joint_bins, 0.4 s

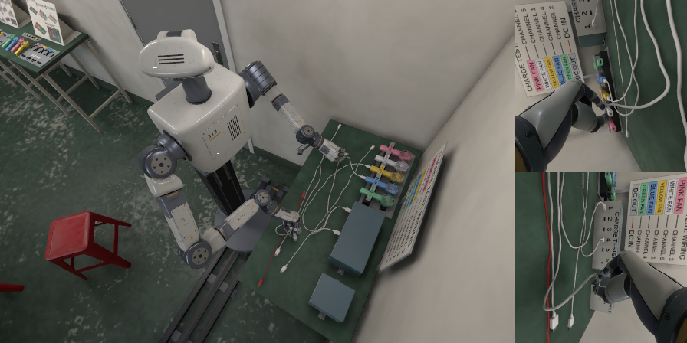R joints 35 23 -95 105 -26 -76 35, 439 -15 88, 60 -40 -69, 60 80 5, 3, tips 15 35 124, 16 59 125, 6 45 62, -10 42 56, -22 41 51. L joints -39 33 1 112 -49 -29 21, 370 446 88, 42 73 -54, -88 48 -5, 2, tips 14 -34 124, 16 -57 126, 6 -45 62, -10 -43 56, -22 -42 51. Torso joints 859. Base. Camera 647 -280 1214, -41 30 -86, 73 68 -11

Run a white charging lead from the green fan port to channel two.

139 110 109 116 124 161 110 0 128 128 128 128 128 128 128 128 128 128 128 128 128 128 128 130 144 125 121 118 177 132 0 128 128 128 128 128 128 128 128 128 128 128 128 128 128 128 128 128 128 128
